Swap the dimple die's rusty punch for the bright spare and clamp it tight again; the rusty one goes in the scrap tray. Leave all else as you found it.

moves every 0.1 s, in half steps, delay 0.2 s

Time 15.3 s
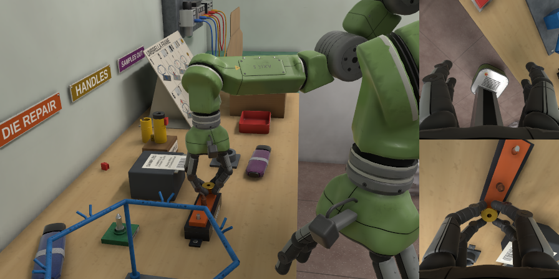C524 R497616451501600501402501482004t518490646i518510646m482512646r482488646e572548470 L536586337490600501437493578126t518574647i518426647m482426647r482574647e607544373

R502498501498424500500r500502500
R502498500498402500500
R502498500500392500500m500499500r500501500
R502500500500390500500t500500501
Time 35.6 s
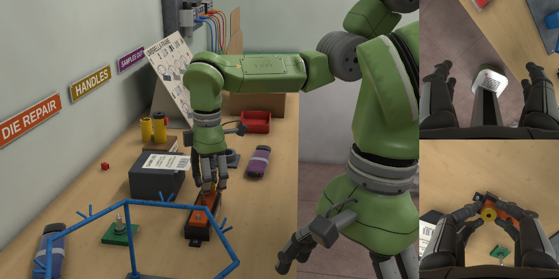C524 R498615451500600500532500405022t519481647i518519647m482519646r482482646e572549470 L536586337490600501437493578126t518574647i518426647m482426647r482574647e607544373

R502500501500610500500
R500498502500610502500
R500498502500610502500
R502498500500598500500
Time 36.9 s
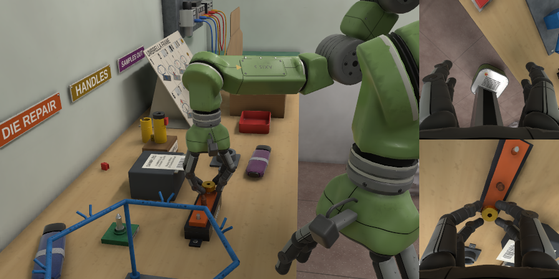C524 R498615451501600501402501482021t519481647i518519647m482518646r482482646e572550470 L536586337490600501437493578126t518574647i518426647m482426647r482574647e607544373

Rt500504500i500495500m500495500r500504500
Rt500501500i500499500m500499500r500501500
Rt500505498i500493497m500493497r500507498
Rt500509496i500487494m500487494r500513495
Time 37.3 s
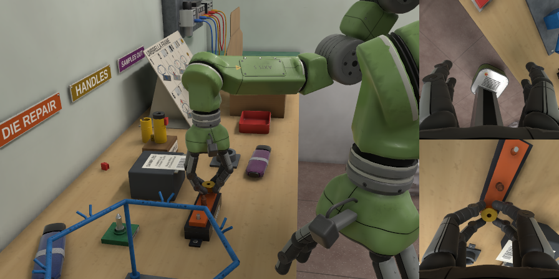C524 R497615451501600501402501482009t519488647i518512647m482513647r482486646e572550470 L536586337490600501437493578126t518574647i518426647m482426647r482574647e607544373

Rt500513494i500482491m500481491r500518491
R502498501498488500500t500506497i500490496m500489495r500510496
R502496501498466500500t499506498m500489496
R504496501500438500500i500490496r500509496
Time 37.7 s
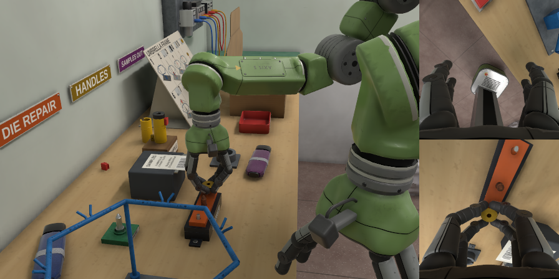C524 R497616451501600501402501481000t519492645i518508644m482509645r482492644e572550470 L536586337490600501437493578126t518574647i518426647m482426647r482574647e607544373

R504498499500410500500
R502498500500394500500
R502498501500390500500
R502498501500390500500i500491497r500509497
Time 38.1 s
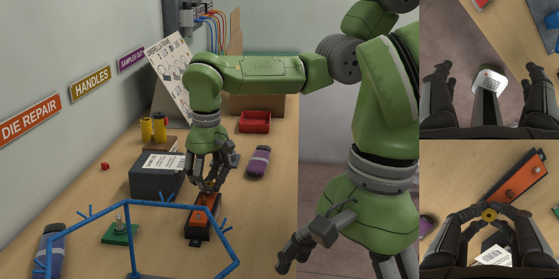C524 R497616451500600500425500434000t519493645i518508645m482508645r482491645e572550470 L536586337490600501437493578126t518574647i518426647m482426647r482574647e607544373

R502498501500390500500t500505498i500492497m500492497r500508497
R502498501500390500500t500504499i500493498m500493498r500506498
R502498501500390500500t499502499i500495498m500495498r500505498
R502498501500390500500t499501500i500497499m500497499r500503499
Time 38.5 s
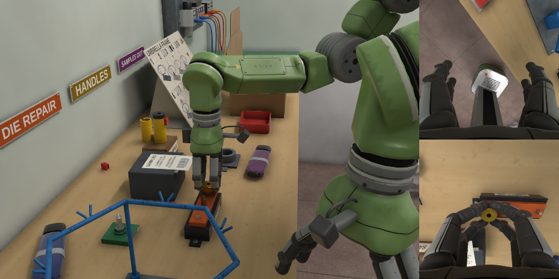C524 R497615451500600500497500400000t519492645i518508645m482508645r482491645e572549470 L536586336490600501437493578126t518574647i518426647m482426647r482574647e607544373

R502498501500390500500t499500499i500498499m500498499r500502499
R502498500500390500500t499500500i500499500m500499500r500501500
R502500500500390500500i500499500r500501500
R502498501500388500500
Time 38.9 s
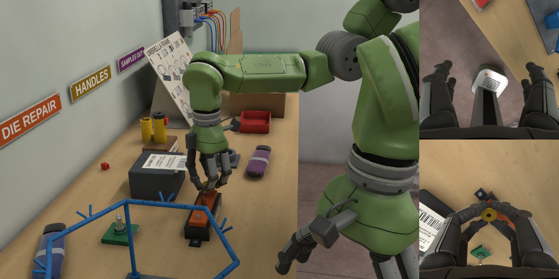C524 R497615451500600500563500422001t519492646i518509646m482509646r482490646e572548470 L536586336490600501437493578126t518574647i518426647m482426647r482574647e607544373

R502498501500388500500i500499500m500500499r500501500
R502500500500390500500t499500500
R502500500500390500500i500501500r500501500
R502500500500390500500m500500501
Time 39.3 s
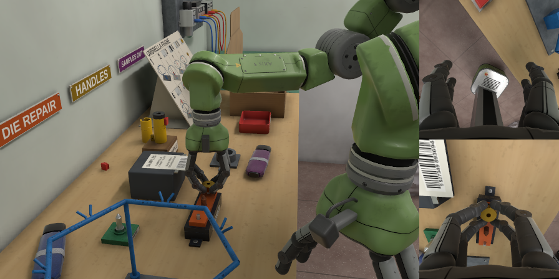C524 R498615451500600500600500504002t519491646i518509646m482509646r482489646e572547470 L536586337490600501437493578126t518574647i518426647m482426647r482574647e607544373

R502498500500390500500
R502500500500390500500t500499500
R502500500500390500500
R502500501500390500500r500499500
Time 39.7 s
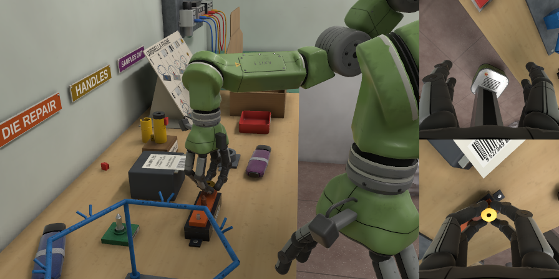C524 R497615451500600500573499568003t519491646i518510646m482510646r482489646e572546470 L536586337490600501437493578126t518574647i518426647m482426647r482574647e607544373

R502500501500388498500
R502500501500388498500
R502500500498390500500t500502500i500497499m500499499r500502499
R502498500498402500500t500503499i500496498m500497498r500504498
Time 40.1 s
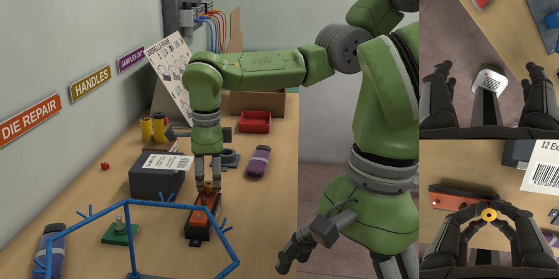C524 R497615451501600501489499599005t519490646i518511646m482509647r482488646e571544470 L536586337490600501437493578126t518574647i518426647m482426647r482574647e607544373

R502498501500424500500i500495498
R502500501500452500500i500497499r500502499
R502500500500478500500m500498499
Ri500496499m500497499r500503499
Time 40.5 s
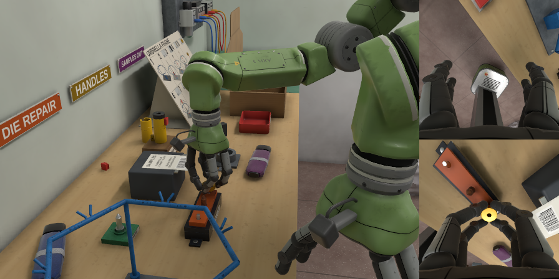C524 R497615451501600500431500573003t519491646i518510646m482509646r482490645e571543470 L536586337490600501437493578126t518574647i518426647m482426647r482574647e607544373

hold
hold
R502494501
R502488501
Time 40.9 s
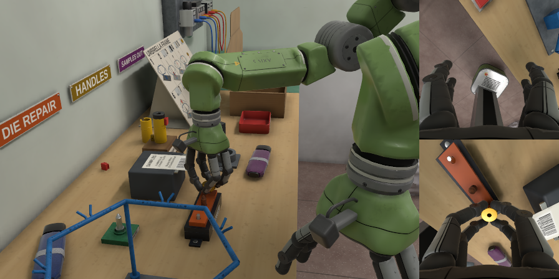C524 R497615451501600500428500569003t519491646i518510646m482509646r482490645e571543470 L536586337490600501437493578126t518574647i518426647m482426647r482574647e607544373

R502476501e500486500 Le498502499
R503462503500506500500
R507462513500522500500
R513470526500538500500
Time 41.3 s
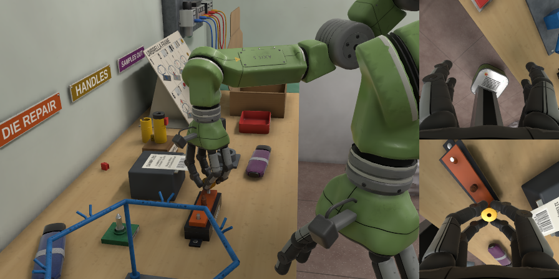C524 R498612451501600500428500569003t519491646i518510646m482509646r482490645e572542470 L536586336490600501437493578126t518574647i518426647m482426647r482574647e607545373

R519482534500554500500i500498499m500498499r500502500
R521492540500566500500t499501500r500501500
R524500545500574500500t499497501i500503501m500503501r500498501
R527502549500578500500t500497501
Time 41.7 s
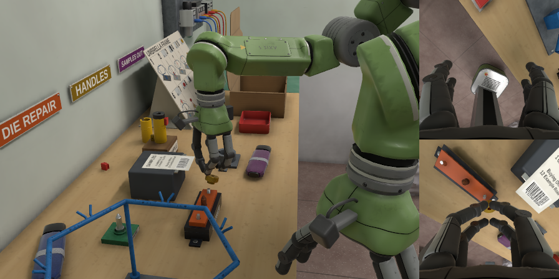C524 R501606456501600500454500589000t519492645i518508645m482507645r482492645e575541472 L536586337490600501437493578126t518574647i518426647m482426647r482574647e607545373

R527502547502576500500r500498501
R523506542502570500500
R519526534502556500500
R515546525500542500500
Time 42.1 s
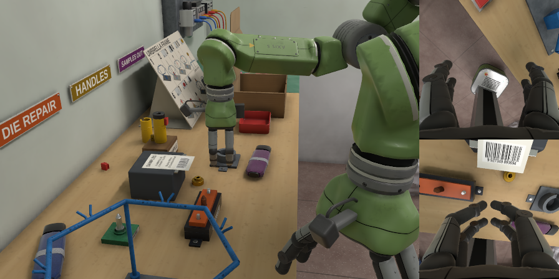C524 R505607465500600500502500600005t518489646i518510646m482510646r482490646e581543475 L536586337490600501437493578126t518574647i518426647m482426647r482574647e607545373

R510556514500524500500
R503556505
R500550502
R502540500
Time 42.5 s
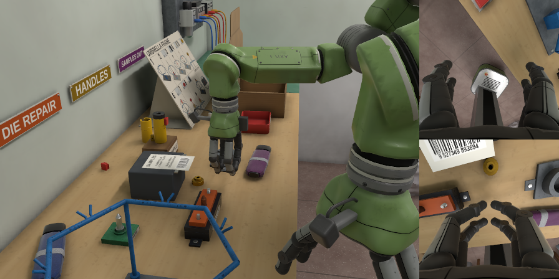C524 R508617471501600500535500594005t519489646i518511646m482510646r482489646e584546476 L536586337490600501437493578126t518574647i518426647m482426647r482574647e607545373

R502530500
R502524500
R502514501500500502500
hold
